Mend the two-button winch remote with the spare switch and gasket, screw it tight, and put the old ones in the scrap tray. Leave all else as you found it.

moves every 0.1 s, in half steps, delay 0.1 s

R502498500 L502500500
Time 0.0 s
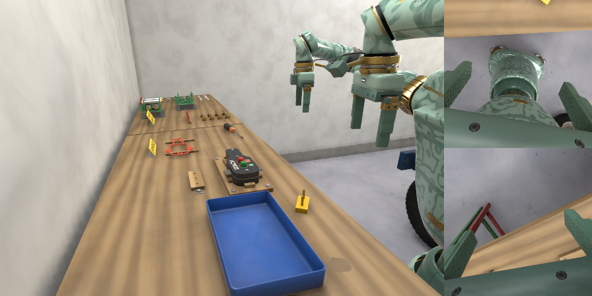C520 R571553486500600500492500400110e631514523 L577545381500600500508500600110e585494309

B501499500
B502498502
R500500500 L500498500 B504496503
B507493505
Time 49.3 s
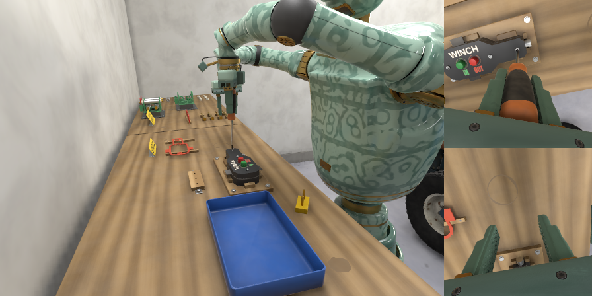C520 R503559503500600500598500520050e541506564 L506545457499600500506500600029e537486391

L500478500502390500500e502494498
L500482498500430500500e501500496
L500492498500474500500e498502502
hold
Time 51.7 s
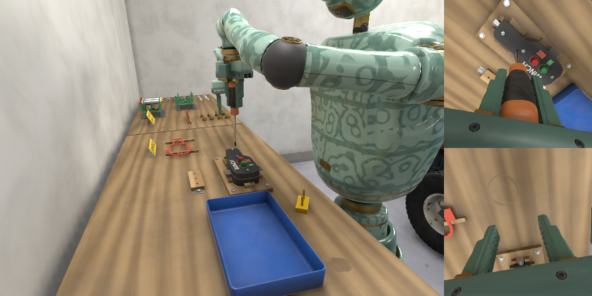C520 R503559503500600500598500520050e541506564 L509539445500600500549500413029e531507379

L501500486500610500500e501500484
L503500486500610500500e500502488
L502500488500608500500e503494486
L502500492500608498500e502494490
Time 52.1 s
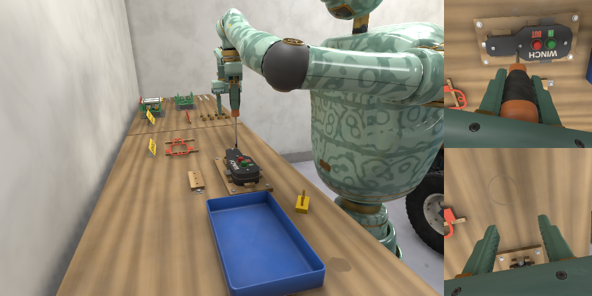C520 R503559503500600500598500520050e541506564 L510539442500600500472500404029e531507376

L501500494500610498500e501498494
L500502498500602500500e498508500
L500500498500564500500
L502500500500524500500e500498498
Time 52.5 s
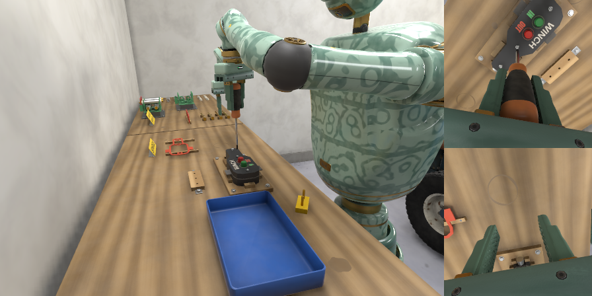C520 R503559503500600500598500520050e541506564 L509540441500600500414500448029e531507375

L502498500
hold
L500502500500502500500
L500516500500508500500
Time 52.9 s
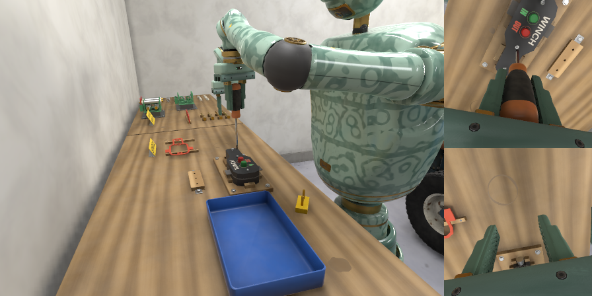C520 R503559503500600500598500520050e541506564 L510540441500600500412500452029e531507375

L502530502500514500500
L502528500500512500500
L502516500
L502510500
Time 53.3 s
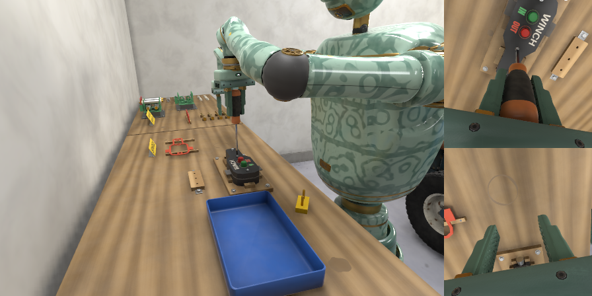C520 R503559503500600500598500520050e541506564 L509545441500600500409500459029e530512375

L502508500
hold
hold
hold
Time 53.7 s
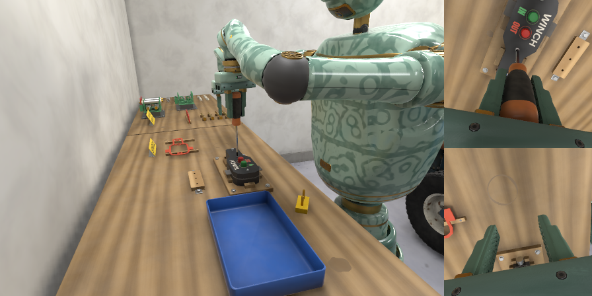C520 R503559503500600500598500520050e541506564 L510546441499600500409499459029e530512375

L500504498500450500500
L500504498500402500500
L502504498500382500500
L502504498500380500500e508454489
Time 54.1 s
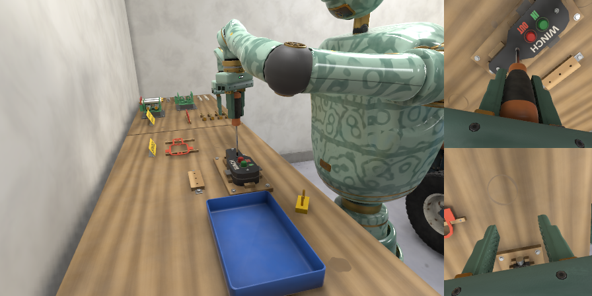C520 R503559503500600500598500520050e541506564 L510546441500600501444500417029e531506373

L502502498498378500500
L502502500498378500500
L502502500498380500500
L502500500500382500500
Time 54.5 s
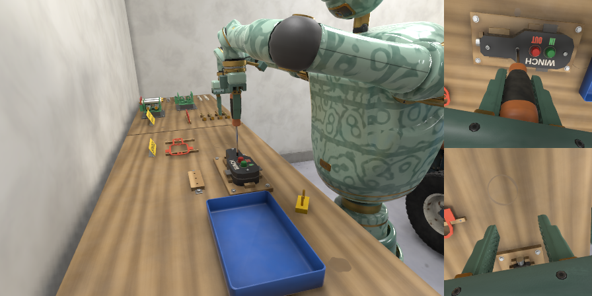C520 R503559503500600500598500520050e541506564 L510546441500600500528500404029e534495372

L504500501500380500500
L504498501500380500500
L504498503500380500500
L502498502500380500500
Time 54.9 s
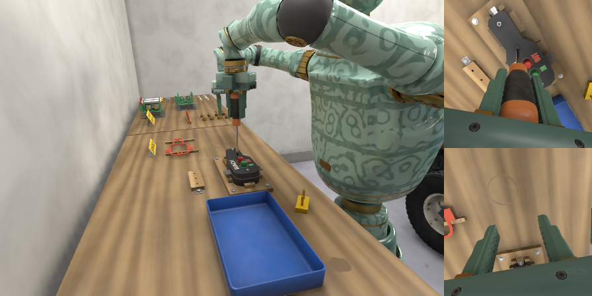C520 R503559503500600500598500520050e541506564 L510546441500600500592500461029e538484374

L502498502500382500500
L502498502500382500500
L502496502500382500500e519466518
L500496502500382500500e510484510
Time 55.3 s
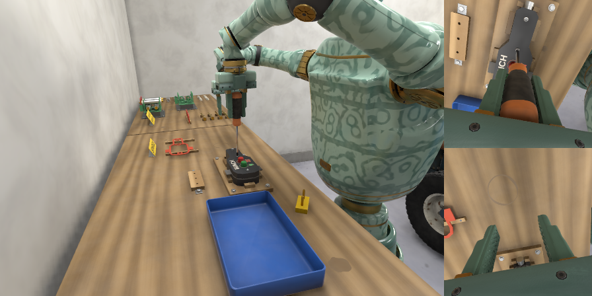C520 R503559503500600500598500520050e541506564 L510546441500600500589500545029e542475378

L500498502500380500500e502498502
L500498500502380500500e498502500
L500498500502382500500e498502498
L500498500502382500500e498502498
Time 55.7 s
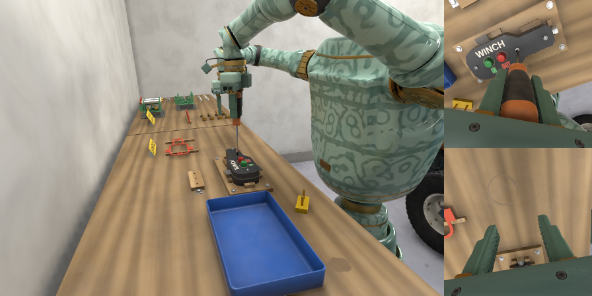C520 R503559503500600500598500520050e541506564 L510546441500600500523500597029e542475379

L500498502502380500500e498502500
L500496502502390500500e502496500
L500490500502438500500e500498498
L502486500502494500500e497504493
